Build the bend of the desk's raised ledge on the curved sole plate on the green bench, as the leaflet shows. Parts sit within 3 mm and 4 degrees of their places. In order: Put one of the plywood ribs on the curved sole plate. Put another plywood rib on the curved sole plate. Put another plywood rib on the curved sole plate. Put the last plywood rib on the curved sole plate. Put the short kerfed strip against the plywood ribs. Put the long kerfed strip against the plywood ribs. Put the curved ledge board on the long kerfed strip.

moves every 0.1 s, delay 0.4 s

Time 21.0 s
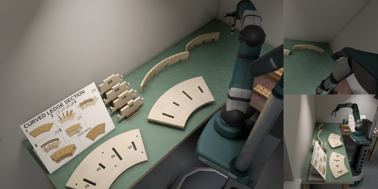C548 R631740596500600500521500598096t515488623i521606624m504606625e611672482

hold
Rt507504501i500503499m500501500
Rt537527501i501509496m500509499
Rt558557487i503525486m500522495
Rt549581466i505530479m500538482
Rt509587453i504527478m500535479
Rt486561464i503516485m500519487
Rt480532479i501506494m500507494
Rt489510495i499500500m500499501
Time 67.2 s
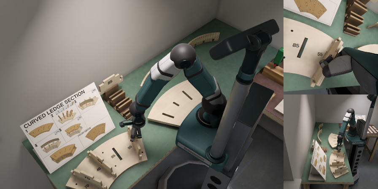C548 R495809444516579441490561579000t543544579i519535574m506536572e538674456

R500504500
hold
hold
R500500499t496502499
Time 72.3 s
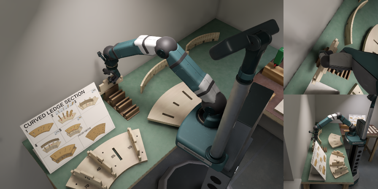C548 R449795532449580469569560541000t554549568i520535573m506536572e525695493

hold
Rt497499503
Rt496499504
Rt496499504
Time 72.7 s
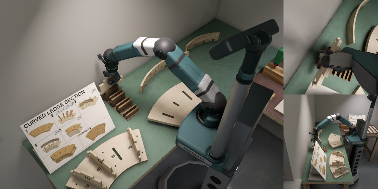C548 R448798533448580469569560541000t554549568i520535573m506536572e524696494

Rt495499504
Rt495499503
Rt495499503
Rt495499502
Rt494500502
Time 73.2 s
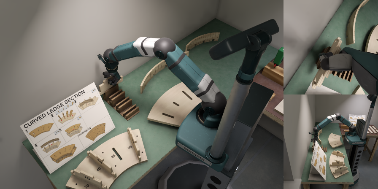C548 R448798533448580469569560541000t550548572i520535573m506536572e524696494

Rt494500501
Rt494501500
Rt494501499
hold
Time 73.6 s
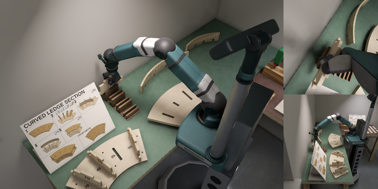C548 R449798533448580469569560541000t546546577i520535573m506536572e524696494

R499499500
R499494500
R499487500
R500477500
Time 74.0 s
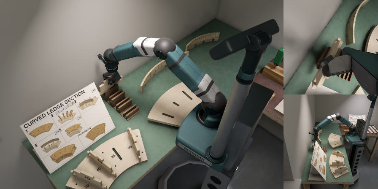C548 R449797533448580469569560541000t544545578i519535574m506536572e524696494

R503472499500499501500
R515477490500493501500
R528488480500486500500t496501499
R536496471500482500500
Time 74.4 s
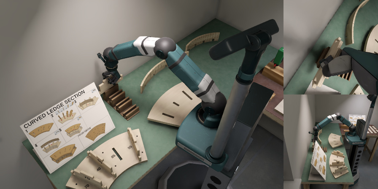C548 R448794533449580469569560541000t544545578i519535574m506536572e525695493

R536500466500481499500
R533503462499480499500
R530505459499480499500
R526506456500480499500
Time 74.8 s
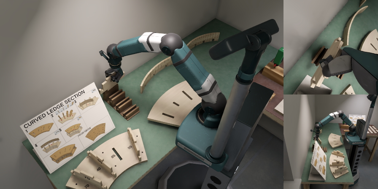C548 R458787525454580462561560551000t544544578i519535574m506536572e533684488

R522507453500480499500
R517508451499480499500
R513509449499480499500
R509510448500480499500
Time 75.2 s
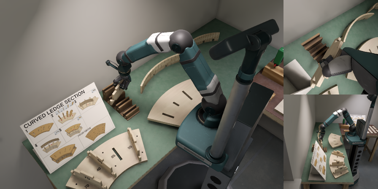C548 R471789508467580450545560566000t544544578i519535574m506536572e541676480

R506511447500480499500
R502511447500480499500
R499511447500481499500
R496511448500481500500
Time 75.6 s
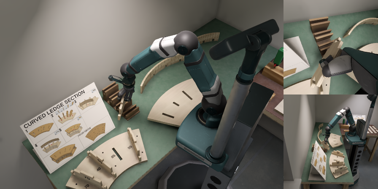C548 R477792487483580442525560576000t544544578i519535574m506536572e543673472

R494511449500480500500
R493511451500480500500
R492511453500481499500
R492510458500482500500
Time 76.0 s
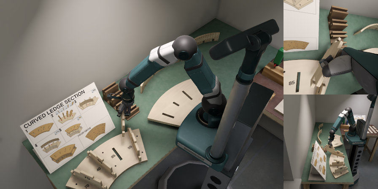C548 R478797465500580440504560580000t544544578i519535574m506536572e540673465

R493509463500483500500
R494508471500486500500
R496507478500489500500
R497507486500493500500
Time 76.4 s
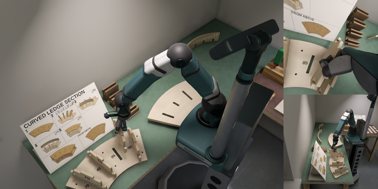C548 R475802446517579442482561578000t544544578i519535574m506536572e534677457

R499505493500496500500
R499503497500498500500
hold
R500500500500500501500
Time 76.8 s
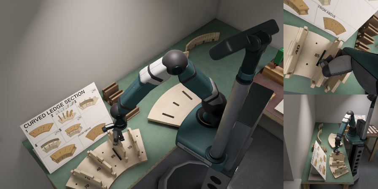C548 R474805436527579445470561574000t544544578i519535574m506536572e531679453

hold
hold
hold
R499500500
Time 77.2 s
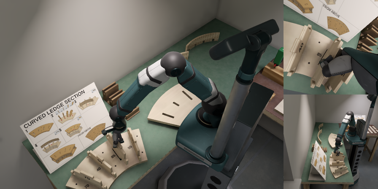C548 R474806435528579446469561573000t544544578i519535574m506536572e530680452

R499502500500500499500
R499504499
R500504499500500499500
R500504499500500499500
R500504500
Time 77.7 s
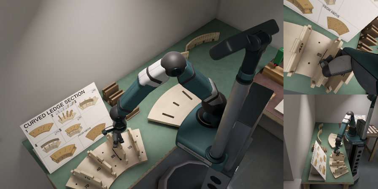C548 R474806435528579446469561573000t544544578i519535574m506536572e529681452

R500504500
R501503501
R501503501
R501503500
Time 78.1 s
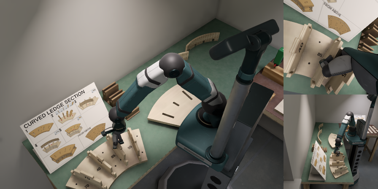C548 R473808435529579446470561573000t544544578i519535574m506536572e528682451

R500504500
R499505499
R499506500
R499506500
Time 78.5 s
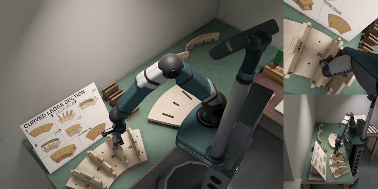C548 R474809435529579446470561573000t544544578i519535574m506536572e527683451

R499505500500500500500
R500503499
hold
R500500500
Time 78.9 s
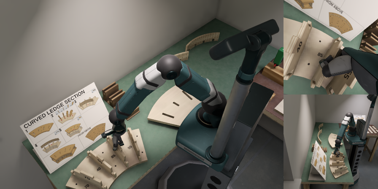C548 R473812435529579446470561573000t544544578i519535574m506536572e526684451

hold
Rt499502497
Rt504503495
R500500500
Rt504502495
Rt504502496
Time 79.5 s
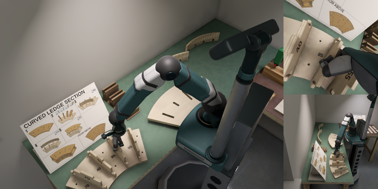C548 R473813434529579446470561573000t544544578i519535574m506536572e525685451

Rt504501496
Rt504502496
Rt503502495
Rt502502497
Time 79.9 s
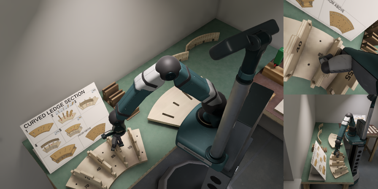C548 R473813434529579446470561573000t549546574i520535573m506536572e525685451

hold
hold
R501494500
R501486501
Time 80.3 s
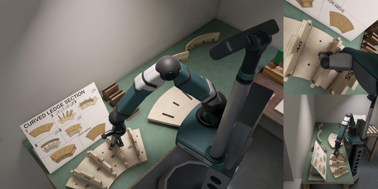C548 R473813434529579446470561573000t554549568i520535573m506536572e525685451

R501476504t500499500
R502472510
R505477530500502500500
R509487551499503500500
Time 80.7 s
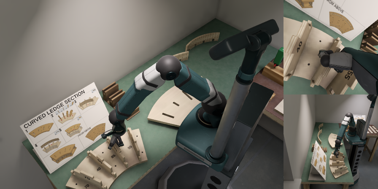C548 R473810434529579446470561573000t555550567i520535573m506536572e526683451

R512494565499506500500
R514497567499507500500
R516497566500509501500
R517498566500510501500
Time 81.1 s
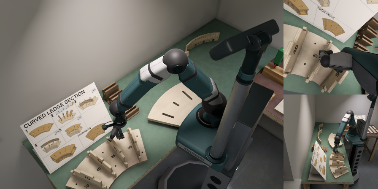C548 R475802446528579445471561573000t555549567i520535573m506536572e533678457

R518498566500512501500
R519498566500513501500
R520499565500514501500
R521499565500515500500
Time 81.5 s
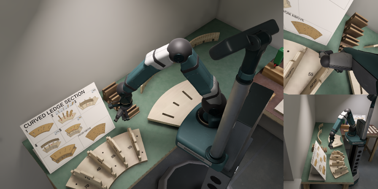C548 R481800473520579442480562576000t555549567i520535573m506536572e538675469

R520499566500516500500
R520499566500516501500
R521499565501517501500
R520498565501518501500
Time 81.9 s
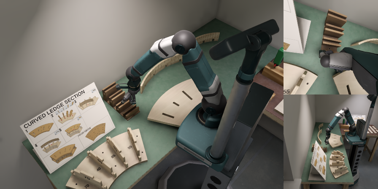C548 R489799500507579439494561579000t555549567i520535573m506536572e543675480

R520499565501519501500
R520500566501519501500
R519500566501519501500
R518499564501518501500
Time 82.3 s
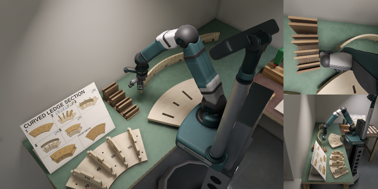C548 R497799526492579439513561578000t555549567i520535573m506536572e547677492

R516500559501517500500
R514500552501515500500
R511501542501512500500
R508501533501510500500
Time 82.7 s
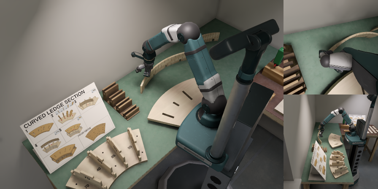C548 R505798553476580444532561573000t555549567i520535573m506536572e550682504

R505501522501507500500
R503500514501504500500
R501500506
hold
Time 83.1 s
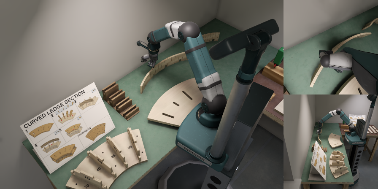C548 R509798571466580450545560566000t555549567i520535573m506536572e552688513

R500500500500500500500
hold
B499500500
B493500497
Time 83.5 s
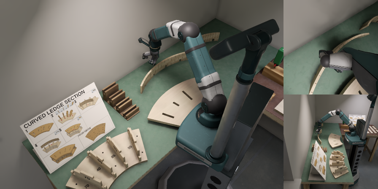C548 R510798575465580451547560565000t555549567i520535573m506536572e553690514

B481500492
B467500487
B454500485
B444501480
R501500499 B437501476
B434501474
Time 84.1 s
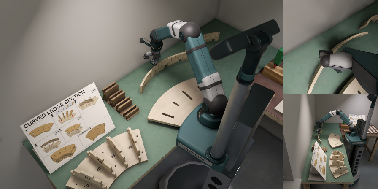C548 R514799575464580452548560564000t555549567i520535573m506536572e556690513

B435501474
B439501473
B445501476
B454501480
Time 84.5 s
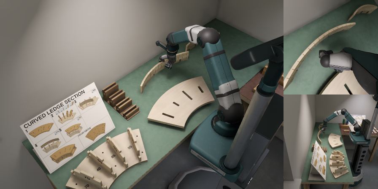C548 R539799565461580454552560561000t555549567i520535573m506536572e576690502

B467500485
B481500492
B496500496
R498501501 B509500492
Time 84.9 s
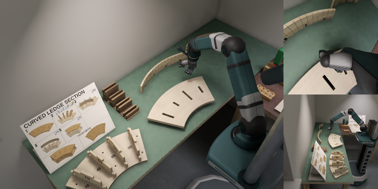C548 R570799551457580458556560557000t555549567i520535573m506536572e604690484

B521499483
B531499473
R500501502 B542498467
B551498462
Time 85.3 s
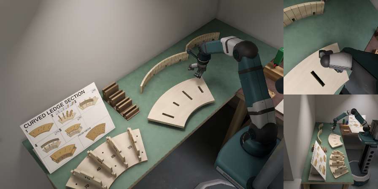C548 R577798547457580458557560556000t555549567i520535573m506536572e608690480

B559497457
R501501501 B564497454
B569497452
B571496451
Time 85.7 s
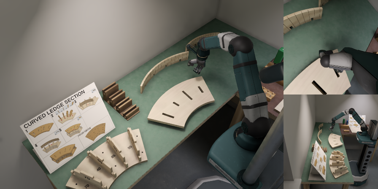C548 R577798562454580462561560551000t555549567i520535573m506536572e603690496

B572496449
R500500501 B570496451
B567497455
B561497458
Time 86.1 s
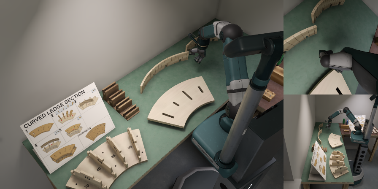C548 R582799589449580468568560543000t555549567i520535573m506536572e598690521

B554498463
B546498469
B536499476
R499499499 B525499482
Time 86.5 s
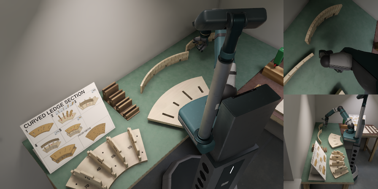C548 R590799618445580475573560533000t555549567i520535573m506536572e597690547

B514499491
hold
hold
hold
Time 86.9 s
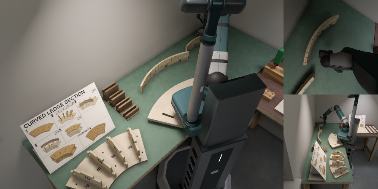C548 R597799635443580480575560526000t555549567i520535573m506536572e598690562

hold
hold
hold
hold
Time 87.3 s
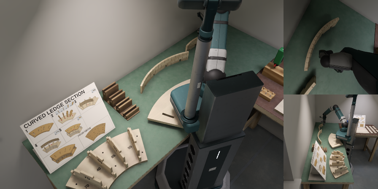C548 R597798637443580481576560526000t555549567i520535573m506536572e597690563

R501502506 B500500500
R502505513
R504511526
R506516536
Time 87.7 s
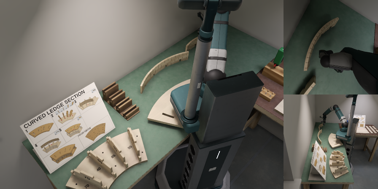C548 R598799637443580481576560526000t555549567i520535573m506536572e597690563

R508519544
R508519545500501500500
R507516539
R506513530
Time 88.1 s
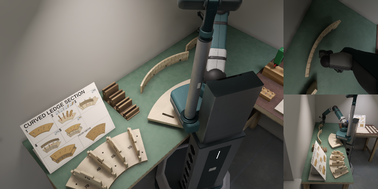C548 R599802646443580481576560525000t555549567i520535573m506536572e599698570

R504509519
R502507510
R501504504
R500502502
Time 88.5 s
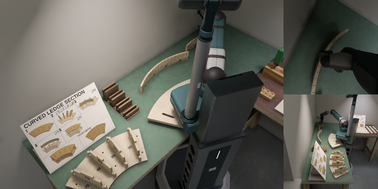C548 R602808661443580480576561525000t555549567i520535573m506536572e600714578

hold
R500500500
hold
hold
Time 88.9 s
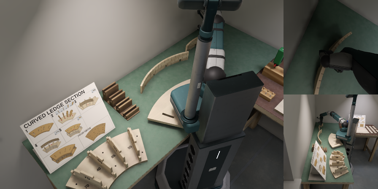C548 R603811665443580481576560525000t555549567i520535573m506536572e601722581

R499506500
R499513500
R499522499
R499525500
R499521501
R499514502
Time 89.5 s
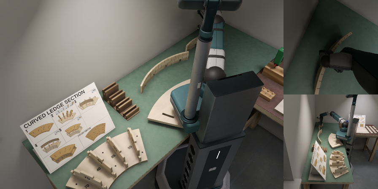C548 R603813665443580481576560525000t555549567i520535573m506536572e601724582

hold
R500502500
hold
hold
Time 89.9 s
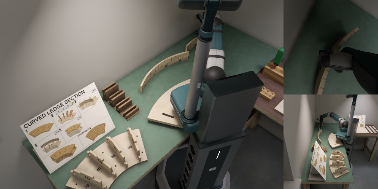C548 R602821665443580481576560525000t555549567i520535573m506536572e601729583

Rt496499504
hold
Rt496499504
Rt495499503
Rt495499503
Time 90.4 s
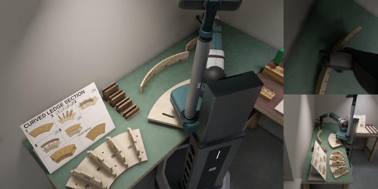C548 R602822665443580481576560525000t554549567i520535573m506536572e601730583

Rt495499503
Rt495500502
Rt494500502
Rt494501501
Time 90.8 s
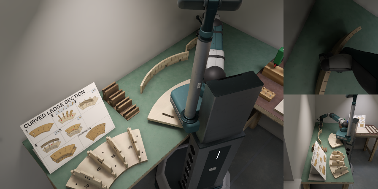C548 R602822665443580481576560525000t549547573i520535573m506536572e601730583

Rt494501500
Rt493502499i500500501
hold
R499500500
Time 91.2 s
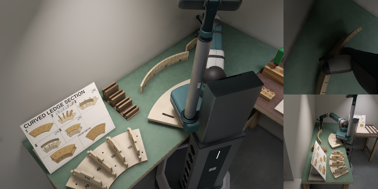C548 R602822665443580481576560525000t546545577i520535573m506536572e601730583

R499495500t495502499
R498487499
R493474497
R485465492
R473462485501499500500i500500499
R464464477
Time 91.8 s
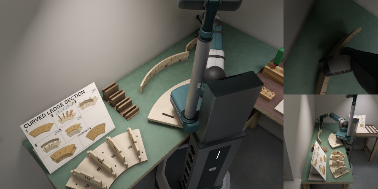C548 R602821665443580481576560525000t545544578i519535575m506536572e600728583

R460468470500499500500
R460472466499498500500
R461477462
R461481459499498500500
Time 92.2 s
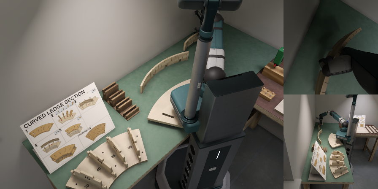C548 R596810662443580481576560525000t545544578i519535575m506536572e597716580

R462484456500498500500
R463486455500497500500
R465488454499497500500
R466490453499497500500
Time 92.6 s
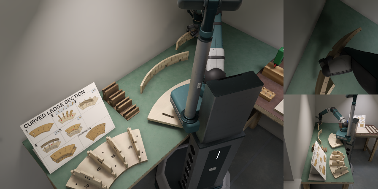C548 R578797647443580480575560527000t545544579i519535575m506536572e587693567

R467492452499497500500
R468493451499497500500
R469494450499496500500
R470495449500496500500
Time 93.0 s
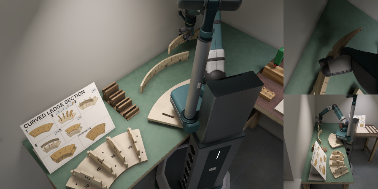C548 R565792631444580479574560530000t545544579i519535575m506536572e583684557

R471496448500496500500
R472497448499496500500
R472497448499496500500
R473498448499496500500
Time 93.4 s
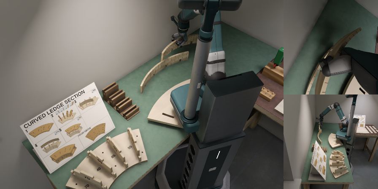C548 R551790611445580476573560532000t545544579i519535575m506536572e578675544

R474498448500496500500
R474499447499496500500
R474499447499496500500
R475499446499496500500
